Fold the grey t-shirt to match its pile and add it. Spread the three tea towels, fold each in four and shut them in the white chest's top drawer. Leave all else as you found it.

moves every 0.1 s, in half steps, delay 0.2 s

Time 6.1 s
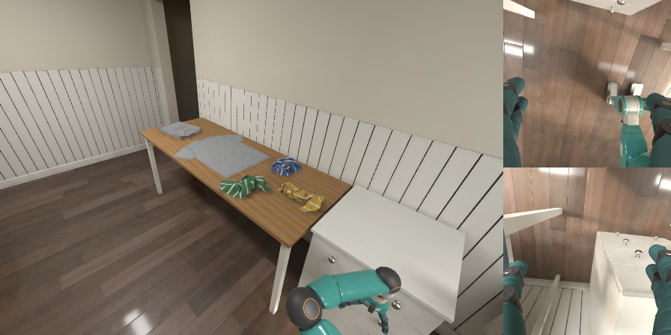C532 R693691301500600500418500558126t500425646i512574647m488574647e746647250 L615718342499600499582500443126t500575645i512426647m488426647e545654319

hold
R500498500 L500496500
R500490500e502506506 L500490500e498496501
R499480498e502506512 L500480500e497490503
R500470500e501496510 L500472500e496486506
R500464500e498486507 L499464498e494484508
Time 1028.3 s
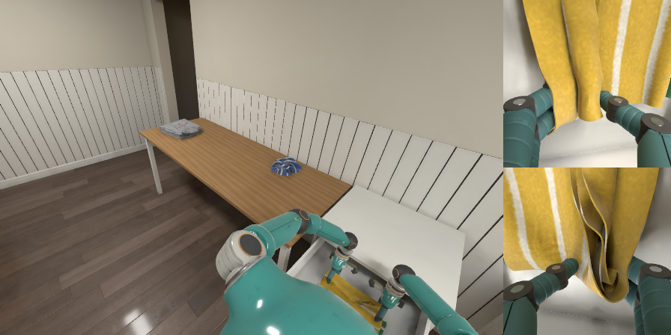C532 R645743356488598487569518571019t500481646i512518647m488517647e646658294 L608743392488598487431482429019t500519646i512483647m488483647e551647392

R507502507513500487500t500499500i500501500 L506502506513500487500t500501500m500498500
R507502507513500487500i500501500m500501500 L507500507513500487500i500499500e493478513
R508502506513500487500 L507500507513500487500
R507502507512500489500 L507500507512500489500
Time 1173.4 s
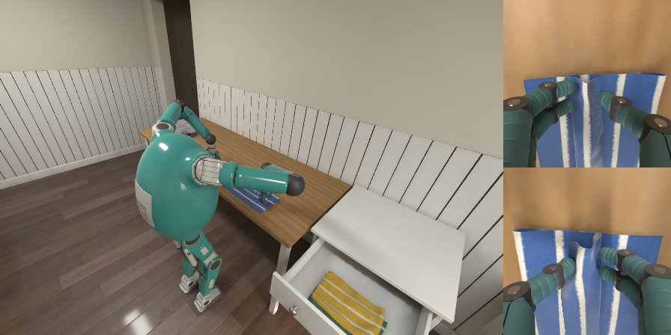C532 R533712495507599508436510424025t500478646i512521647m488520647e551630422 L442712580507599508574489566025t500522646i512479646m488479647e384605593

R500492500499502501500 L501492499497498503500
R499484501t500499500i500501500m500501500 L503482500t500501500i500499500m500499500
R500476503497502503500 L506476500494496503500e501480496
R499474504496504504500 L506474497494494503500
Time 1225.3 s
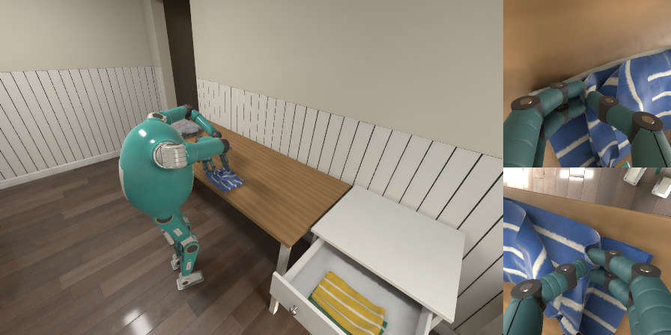C532 R438711561532590470421543545000t500493643i512508646m488507645e465638522 L463711583532590470538459417000t500508644i512490646m488492645e386624634

hold
hold
R500502500501504499500t500506497i500494497m500495498 L500502503500496503500t500493497i500507497m500506498
R499504501503506500500t500501500i500499499m500500499 L500504503499492504500t500499499i500502499m500501499
R497504503506508500500t500494502i500505500m500505501 L500504503499488507500t500505501i500497500m500496501
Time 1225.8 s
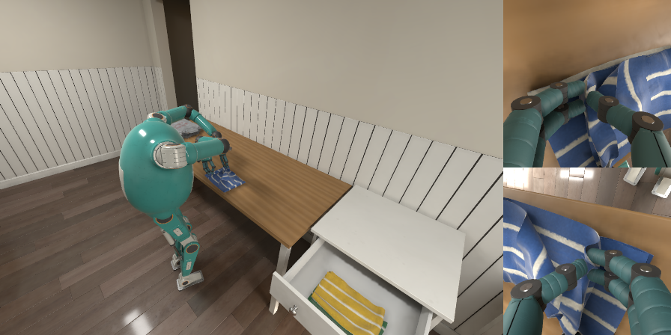C532 R438711561532590470422543546000t500493643i512508646m488507645e465638522 L463711584532590470539459418000t500508644i512490646m488492645e386625634

R497502503506512500500t500491503i500507501m500508502 L497504503497486509500t500508502i500495501m500493501
R496502504507514501500t500488502i500509501m500509502 L496502504499484510500t500510502i500493501m500491502
R497504506509512503500t500493501i500505501m500506501 L495504506502484513500t500506501m500494501
R496504504513510507500t500496500i500504500m500504500 L496502504506488514500t500504500i500496500m500496500
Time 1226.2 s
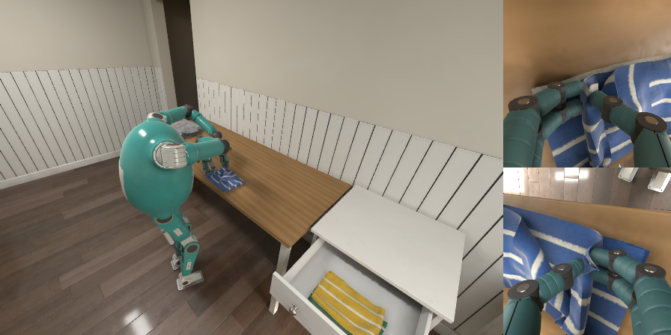C532 R437712561530591471426541553009t500487645i512513646m488512646e465639521 L462712584530591471548460422009t500513645i512487646m488487646e386625634

R495502506515508511500t500497500i500503500m500503500 L494502503510492515500t500503500i500497500m500497500
R495502506515506514500t500498500 L495502506513492515500
R495502506515506514500t500497500i500503500m500503500 L493500507513492515500t500503500i500497500m500497500
R493502507515506514500 L493502507510492515500m500498500
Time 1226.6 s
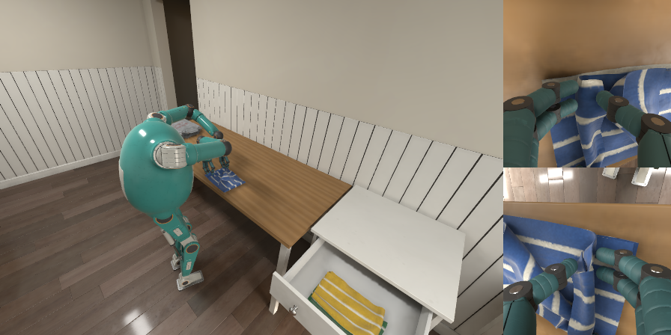C532 R435713563521596479427529562021t500480645i512518647m488518647e469640518 L461712586521596480560472425021t500520646i512482647m488482647e391623632

R492502509516506512500t500498500i500503500m500503500 L493502507510492515500t500503500i500497500m500497500
R492502509516508512500i500502500 L490502507512492517500t500502500m500498500
R490502507513508512500t500498500i500502500m500502500e519504482 L490500507513492515500t500502500i500498500m500498500
R492502509513506512500 L490502507512494514500
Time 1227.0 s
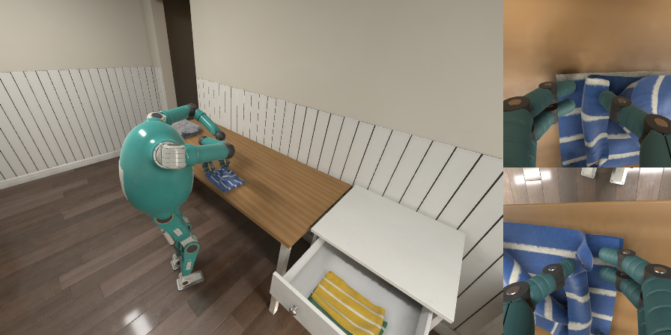C532 R434713565512599488428517568026t500478645i512521647m488521647e473642514 L459713588512599489566483427026t500522646i512479647m488479647e395621630

R490502510512502511500i500501500m500501500 L489502512510496512500i500499500m500499500
R489502512510500510500 L489502512509498511500
R485504513509500508500 L486504512509498508500
R485504513509500508500 L485504513509500508500
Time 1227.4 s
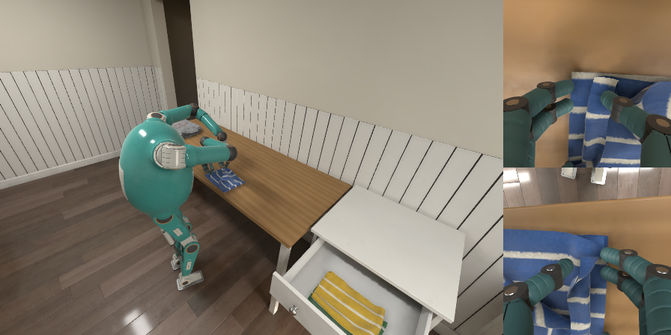C532 R431713567502600498430503571029t500476645i512522647m488522647e476644510 L456713591502600498570498429029t500524646i512478647m488478647e400620628

R484502515509500508500t500499500i500501500m500501500 L485502513509500508500t500501500i500499500m500499500
R484502515509500508500 L485502513507500510500e508490494
R486502515509500508500 L486502515507500510500
R486502515507500507500 L486500515507500507500
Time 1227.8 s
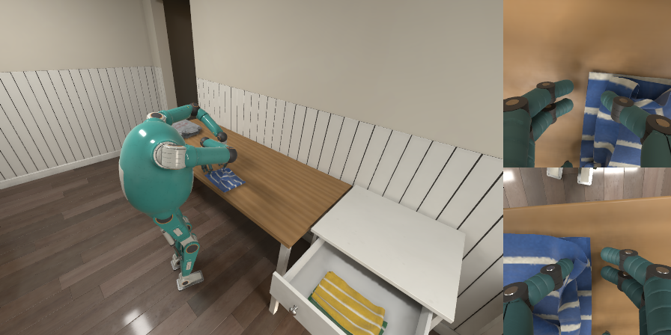C532 R427714571496600504430494571030t500476646i512523647m488523647e476646509 L453714594495600505570506429030t500524646i512477647m488477647e401619627

R485502513507500507500 L485500513507500507500
R484500515507500507500 L484500515507500507500
R486500515506500505500 L485500513507500507500
R488500513506500505500 L488500513506500505500
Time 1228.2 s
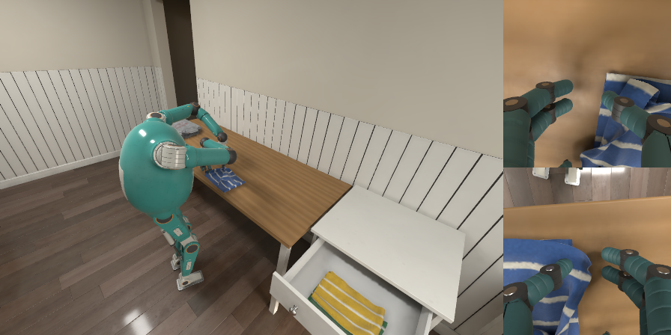C532 R425714574491599509430487571031t500475646i512523647m488523647e476648509 L450714597491599509570513429031t500524646i512477647m488477647e401618627

R490498510506500505500 L489498512504500504500
R493498507504500504500 L492498509504500504500
R495500506 L495500506
R494500503501500501500
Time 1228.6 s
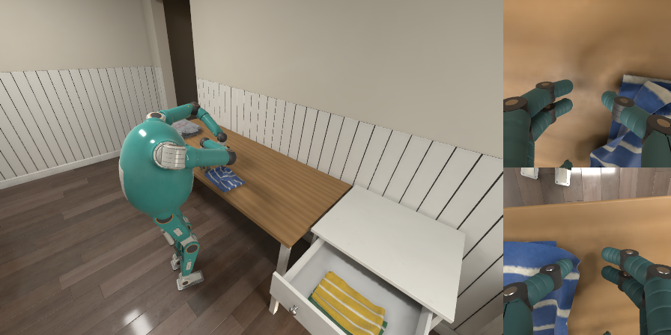C532 R422714576487598514431481570031t500475646i512523647m488523647e475649509 L447714600487598514569519430031t500524646i512477647m488477647e401617627

L497500500
R500500500
hold
R500498500
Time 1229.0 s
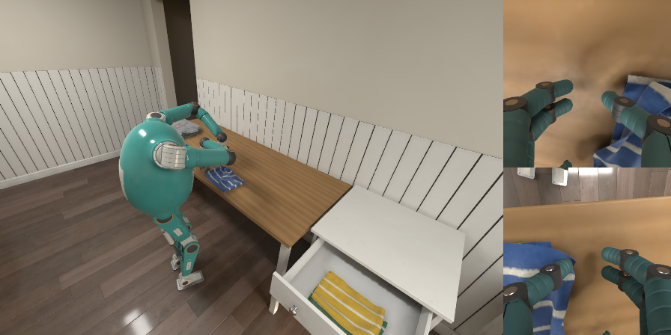C532 R421714577487598514431480570031t500475646i512523647m488523647e475650509 L446714600486598514569520430031t500524646i512477647m488477647e401617627

R500486500499498499500 L499492501499498499500
R501474499496498496500 L499484501496498496500
R503466497494496495500 L497478503494498495500
R504462496493494493500t500499500i500501500m500501500 L496476504493496493500
R512458492493486493500 L496474507493494493500
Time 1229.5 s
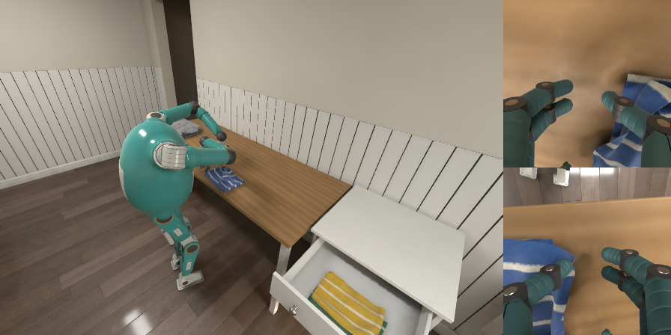C532 R422710577488599512430483569031t500475646i512523647m488523647e475646510 L446711600488599512570517430031t500524646i512477647m488477647e398615628

R521460489493480493500t500499500i500501500m500502500 L495474509493494493500
R535462486496478493500i500501500m500501500 L495476512494494495500
R545464484496478493500t500499500i500501500m500501500 L495478514496496493500
R550470481493478493500i500501500 L495480514496496493500
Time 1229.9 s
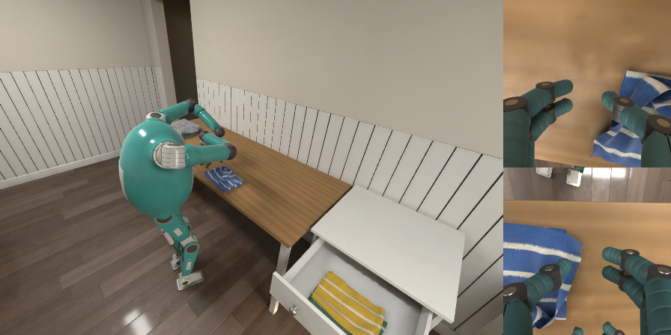C532 R425702574492600506422490561033t500475646i512524647m488525647e477639511 L445706601493600507573510433031t500524646i512477647m488477647e391612631

R552476483494478492500t500499500i500501500m500501500 L496480513493494493500
R555482482496478493500t500499500i500501500 L496484513493494493500
R552488483496478493500t500499500i500501500m500501500 L496488513494494495500
R550494484496480496500 L496492510497496497500
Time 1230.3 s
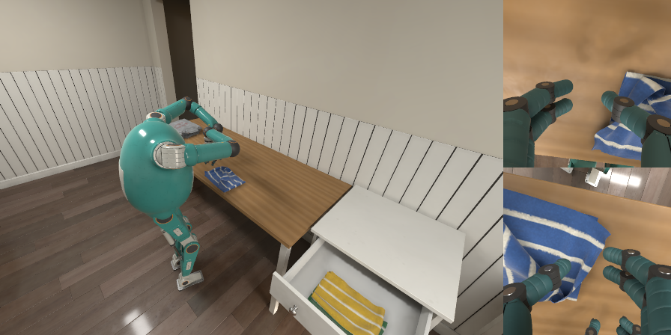C532 R436695571497600502412497548035t500474646i512525647m488525647e482634507 L444701604498600502576503435031t500524646i512477647m488477647e385610633

R549498485499480499500 L497494509499496499500
R550500487500482500500 L497494509500496500500
R550502487500482500500t500499500i500501500m500501500 L499494510500496500500
R552504488500482500500 L500494508500496500500
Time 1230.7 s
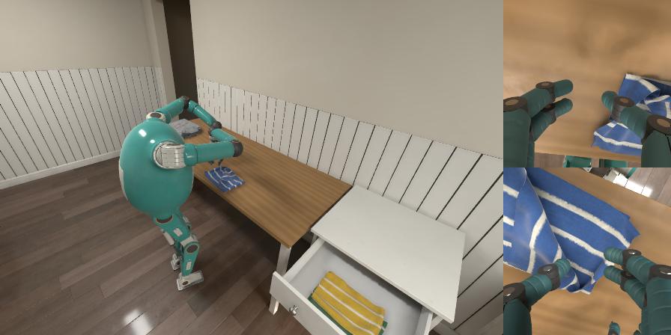C532 R446694568500600500406500535036t500473646i512526647m488526647e486632503 L444700606500600500578500438031t500524646i512477647m488477647e382609634

R552504488500482500500 L499496507500496500500
R552506488499480499500 L499496507500496500500
R553508490499480499500t500499500i500501500m500501500 L499496507500496500500
R555510491500482500500 L500496508
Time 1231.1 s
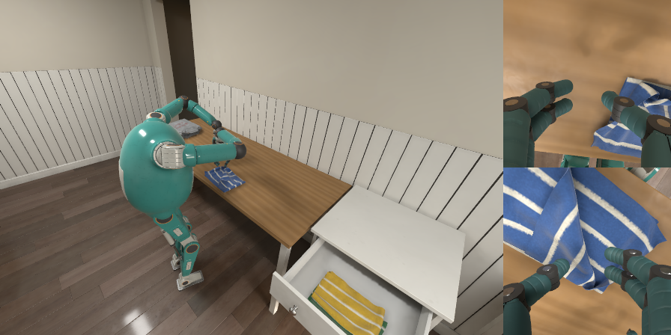C532 R457695565500600500402500522038t500472646i512527647m488527647e490632497 L444699608500600500580500440031t500524646i512477647m488477647e381609634

R554510492500482500500e512494478 L502498507500496500500
R549512491500484500500 L500498506
R544512494500486500500 L499498504500498500500
R534512496500490500500 L500500503500498500500
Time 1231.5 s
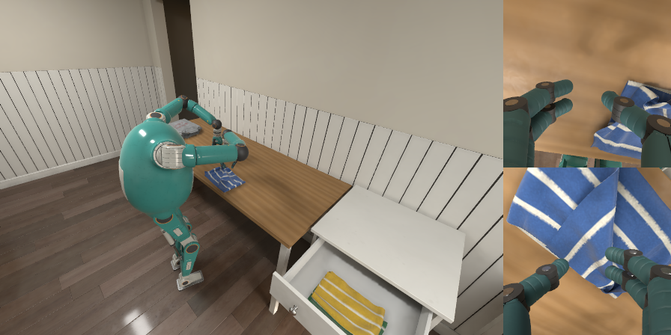C532 R469697563500600500400500508039t500471646i512527647m488527647e493631492 L444698610500600500582500442031t500524646i512477647m488477647e380609635

R525510496500492500500
R515506498
L500500500
hold
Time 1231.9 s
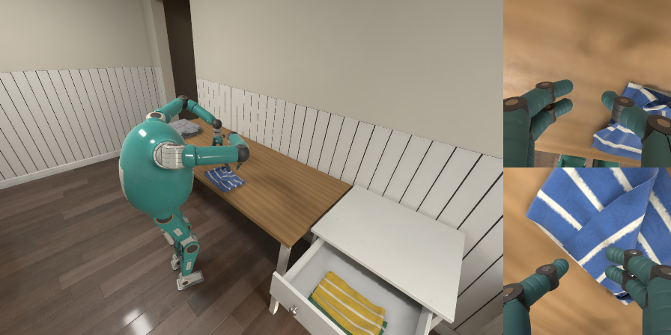C532 R477700562499600500400499499039t500471646i512527647m488527647e494632489 L444698610500600500583500444031t500524646i512477647m488477647e380609635

hold
R497510497500488500500t500499500i500502500m500502500
R494522495499478501500t500498500
R493528493499474501500i500502500
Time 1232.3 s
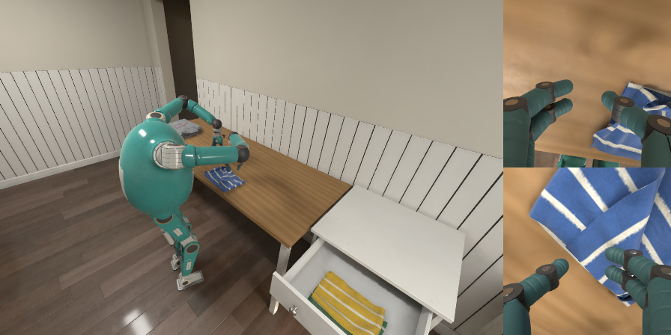C532 R478700562500600500400500498039t500471646i512528647m488528647e494632489 L444698610500600500582500443031t500524646i512477647m488477647e380609635

R494528492500474503500t500498500i500502500m500502500
R494528492500474503500t500498500
R496526493500476503500
R497514497500484500500
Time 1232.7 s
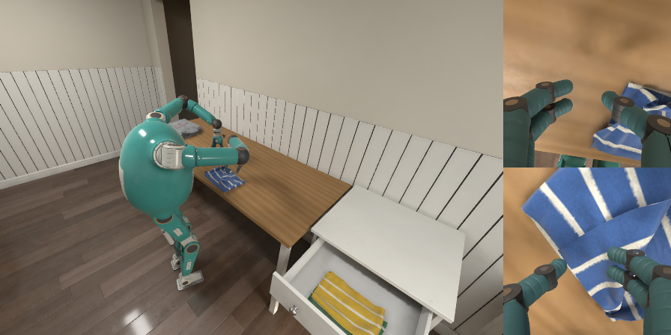C532 R476706560498600499403498476044t500469646i512530647m488530647e494636488 L444698610500600500582500443031t500524646i512477647m488477647e380609635

hold
R500500500
hold
hold
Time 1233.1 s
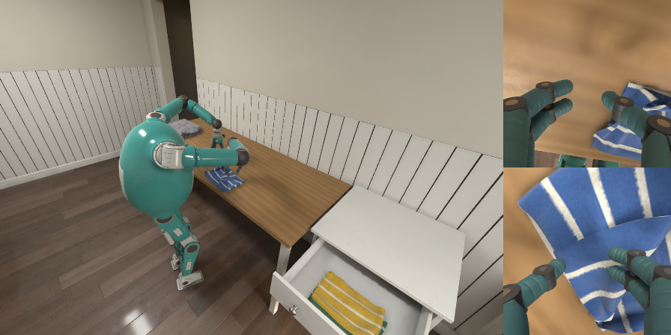C532 R476708560498600499405498469045t500468646i512530647m488530647e494637488 L444698610500600500582500443031t500524646i512477647m488477647e380609635

hold
R500510500
R501518499
R501522499
R500522500501500501500
R500522500
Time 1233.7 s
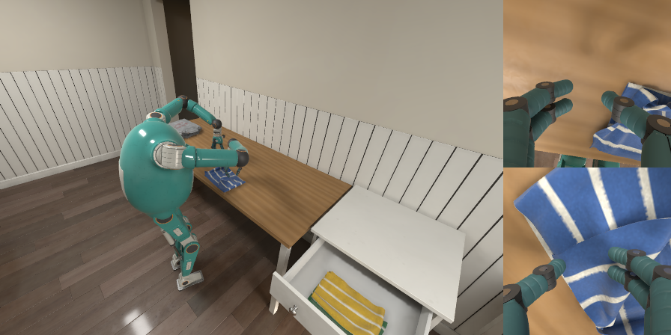C532 R476711559498600499405498469045t500468646i512530647m488530647e493638488 L444698610500600500583500443031t500524646i512477647m488477647e380609635

R500520500
R500512500
hold
hold
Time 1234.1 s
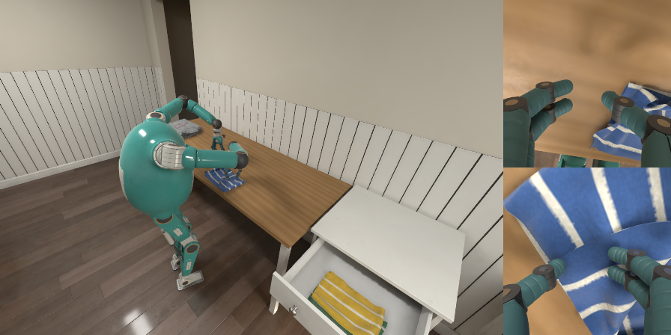C532 R476715559497600500405497469045t500468646i512530647m488530647e493641487 L444698610500600500582500443031t500524646i512477647m488477647e380609635

R500500500
hold
R500502500
R500504500
R500506500
hold
R500506500
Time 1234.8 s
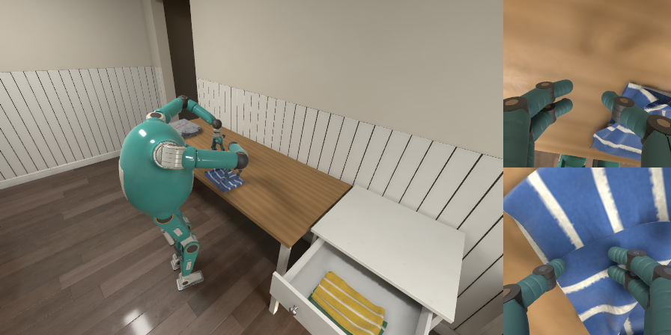C532 R476716559497600500405497469046t500468646i512531647m488531647e493641487 L444698610500600500582500443031t500524646i512477647m488477647e380609635

hold
R500504500m500501500
Rm500501499
Ri500501500
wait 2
Rt500502499i500498499m500499500
R500502500t500508499i500494499m500495500
Rt500512497i500490498m500491499
R500502500t500513497i500490498m500490498
